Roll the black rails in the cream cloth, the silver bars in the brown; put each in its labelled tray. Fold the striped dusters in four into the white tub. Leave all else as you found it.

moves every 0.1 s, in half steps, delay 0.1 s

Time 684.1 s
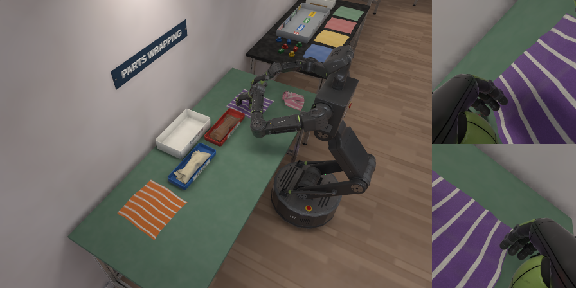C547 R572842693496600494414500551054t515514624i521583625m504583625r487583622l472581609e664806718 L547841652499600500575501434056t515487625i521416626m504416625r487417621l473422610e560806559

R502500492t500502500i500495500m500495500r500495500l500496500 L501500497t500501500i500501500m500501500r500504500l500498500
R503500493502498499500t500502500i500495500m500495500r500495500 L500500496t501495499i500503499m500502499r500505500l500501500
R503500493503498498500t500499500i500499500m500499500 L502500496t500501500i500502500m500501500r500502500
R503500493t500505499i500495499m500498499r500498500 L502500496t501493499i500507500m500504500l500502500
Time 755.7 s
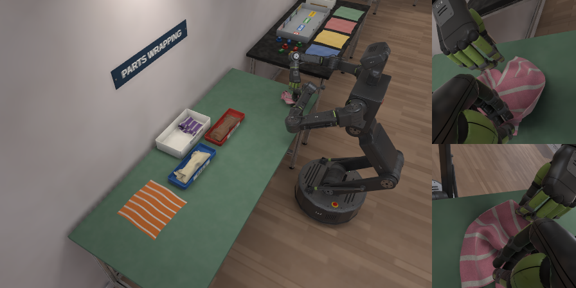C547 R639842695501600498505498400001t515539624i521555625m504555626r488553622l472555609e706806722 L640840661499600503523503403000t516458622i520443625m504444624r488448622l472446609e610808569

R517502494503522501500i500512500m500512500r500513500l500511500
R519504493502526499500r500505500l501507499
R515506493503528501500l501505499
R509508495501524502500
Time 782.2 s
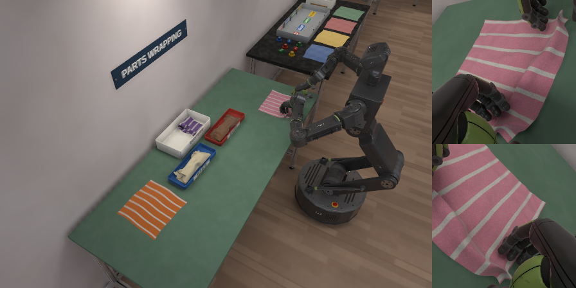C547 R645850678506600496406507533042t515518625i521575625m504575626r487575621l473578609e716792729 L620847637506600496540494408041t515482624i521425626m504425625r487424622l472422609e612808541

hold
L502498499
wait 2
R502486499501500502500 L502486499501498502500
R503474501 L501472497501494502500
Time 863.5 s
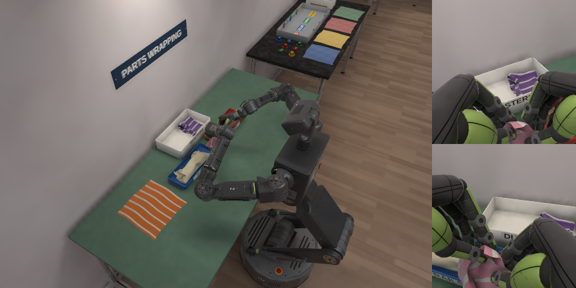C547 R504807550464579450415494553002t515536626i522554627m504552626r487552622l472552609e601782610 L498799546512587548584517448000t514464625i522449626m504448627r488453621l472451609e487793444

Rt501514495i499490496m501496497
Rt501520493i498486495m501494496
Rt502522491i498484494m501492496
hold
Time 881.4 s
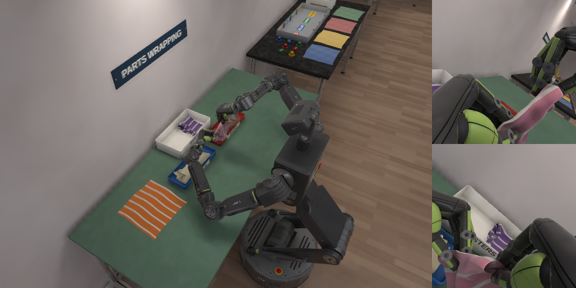C547 R506790553489599511411486544000t515537625i521552626m504552627r487547622l472549609e585751595 L497804546582529550543526414000t515465625i522450626m504452626r487449622l472446610e498824436

Lt501483494i499510496m501505498
Lt502478492i498514495m501507497
hold
hold
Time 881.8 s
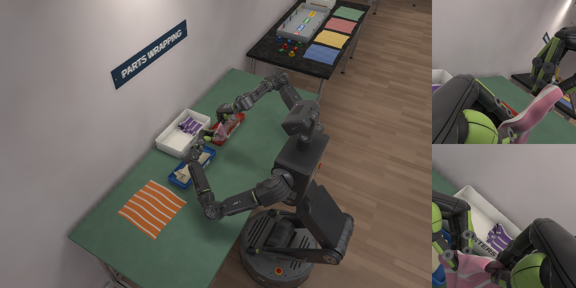C547 R506790553489599511411486544000t515537625i521552626m504552627r487547622l472549609e585751595 L497804546582529550543526414000t516464625i522450626m504452626r487453622l472451609e498824436

hold
hold
hold
hold
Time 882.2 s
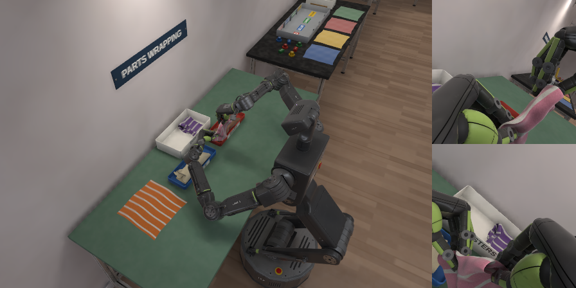C547 R506790553489599511411486544000t515537625i521552626m504552627r487547622l472549609e585751595 L497804546582529550543526414000t515464625i521450625m504453626r487453622l472451609e498824436

hold
hold
hold
R504500502495500503500 L502496496498498504500e494486490
R503502505489498505500 L500496493493494507500e490480480
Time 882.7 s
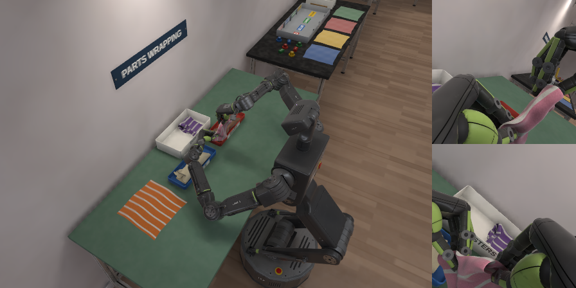C547 R506790553489599510411486544000t515537625i521552626m504552627r487547622l472549609e585751595 L497804546581530550543526414000t515464625i521450625m504453626r487453622l472451609e498824436

R505506509484498508500 L498494489490488511500
R505510509480496513500 L498494489488484512500
R505510509478496514500e533532531 L498492489487484513500
R505510509478498514500e534530529 L500494488487484513500
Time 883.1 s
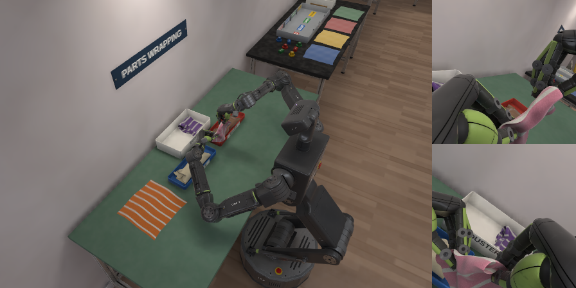C547 R506793555482598497412485544000t515537625i521552626m504552627r487547622l472549609e589756600 L496803544574540555550522416000t515464625i521450625m504453626r487453622l472451609e495818431

R505512509478498514500e536534527 L498492489487484513500
R504512507477496512500e535538526 L498492489487484513500
R504512507477496512500e533538524 L499492491487484513500
R504512507478496514500e534536521 L499492491487484513500
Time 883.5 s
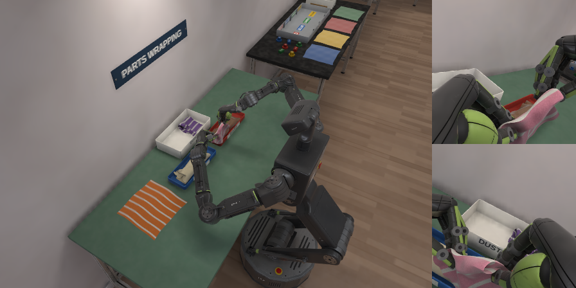C547 R506795556473594479412485545000t515537625i522552626m504552627r487547622l472549609e597763605 L495803542562553558558519421000t515464625i521450625m504453626r487453622l472451609e493810425

R501512506478496514500 L502492492487484513500
R502514503477496512500 L502494492486484511500
R502514503477498512500 L500492493486484511500
R500512504478498514500 L500490493487484513500
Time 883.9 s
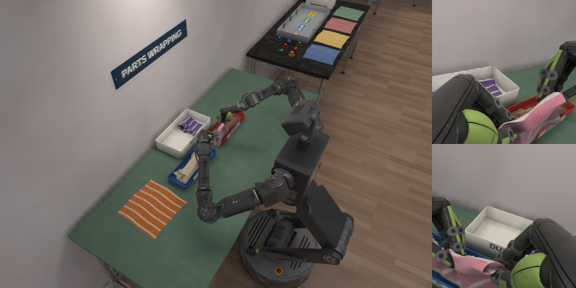C547 R506798556465586463412484545000t515537625i522552626m504552627r487547622l472549609e604771610 L494802541550564559566517427000t515464625i521450625m504453626r487453622l472451609e491803422

R500514504478496514500 L501490494487484513500
R502514503478496514500 L503490493487484513500
R502514503478498514500 L503490493487484513500
R501514502477498512500 L501490494487482513500
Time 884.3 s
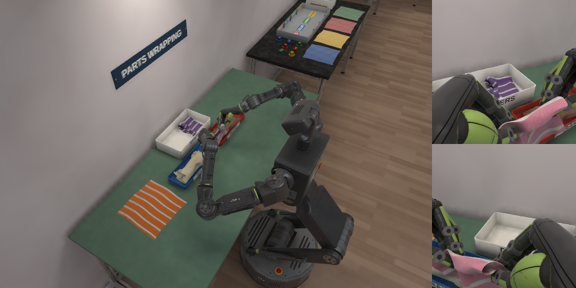C547 R506801556458574448413483546000t515537625i522552626m504553627r487547622l472549609e610779612 L494801539536574557573516434000t515464625i521450625m504453626r487453622l472451609e490798423

R501516502477496512500 L502490496487484513500
R498516501478496514500 L502488496487486513500
R498512501483498510500 L502490496490488511500
R500508500488498507500 L502492496493490507500
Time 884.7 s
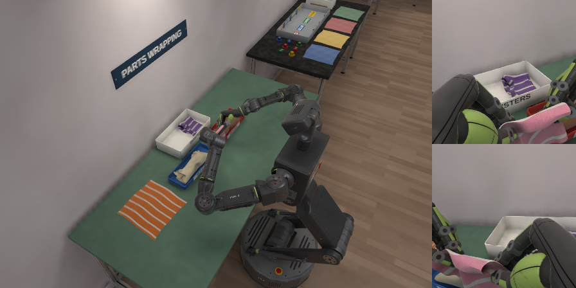C547 R505805556453559435413483547000t515537625i522552626m504552627r487547622l472549609e616788612 L494799539520582553580518442000t515464625i521450625m504453626r487453622l472451609e488793428

hold
hold
hold
hold
hold
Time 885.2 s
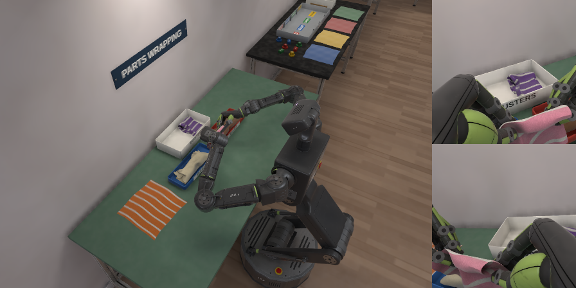C547 R505805556452557433413483547000t515537625i522552626m504552627r487547622l472549609e616789612 L494799539518584552581518444000t515464625i521450625m504453626r487453622l472451609e488792430

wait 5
Rt501519493i499489496m500495497r500502500l500502500
R502498499t501506497i500502500m500505499r499512501l498511501
Rt500490499i499515500m500517500r498524502l499522501
Rt500484499i499519499m500514499r500525501l501523500
Rt499482500i499518498m500515499r501515499l502515499
Rt499490500i500509499m500507499l502507499
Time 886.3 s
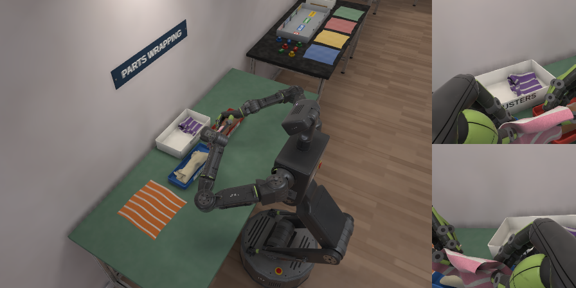C547 R505805556452557433413483547018t515531624i521563626m504565626r486568624l471568610e616789612 L493799539518584552581518444000t515464625i521450625m504453626r487453622l472451609e488792429

hold
hold
hold
hold
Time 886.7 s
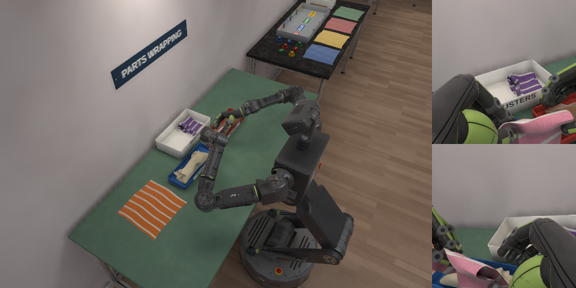C547 R505805556452557433413483547036t515521624i521572625m504572625r487573622l473575609e616789612 L493799539518584552581518444000t515464625i521450625m504453626r487453622l472451609e488792429

R501496497
hold
R502498496
R502498496
